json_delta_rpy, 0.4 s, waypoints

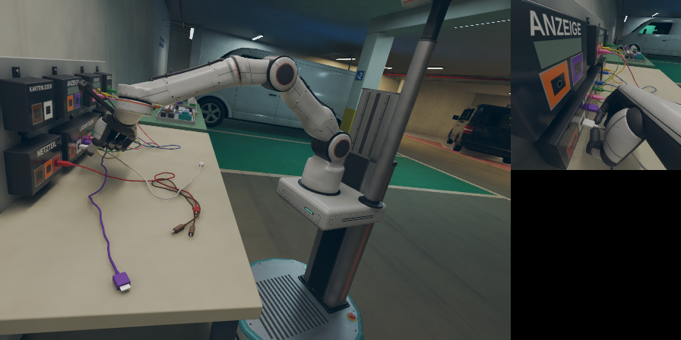R 843 -219 903, 49 -21 -85, -31 -95 6, 0, tips 24 51 155, 26 83 157, 9 62 105, -14 57 94, -31 55 84. Base. Camera 821 722 1210, -50 -81 -31, -86 47 18

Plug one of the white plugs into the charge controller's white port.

{"arm": {"position": {"x": 4.3, "y": -4.6, "z": 0.0}, "rotation": {"roll": 0.0, "pitch": -0.1, "yaw": 0.0}, "thumb": {"thumb_x": 4.3, "thumb_y": 28.2, "thumb_z": -17.6}, "index": {"index_x": 5.7, "index_y": -27.1, "index_z": -18.4}, "middle": {"middle_x": 0.0, "middle_y": 0.0, "middle_z": -4.0}, "ring": {"ring_x": 0.0, "ring_y": 0.0, "ring_z": -4.0}, "little": {"little_x": 1.0, "little_y": 1.0, "little_z": -3.5}}, "base": {"forward": 0.4, "left": -0.5, "turn_left": 0.0}}
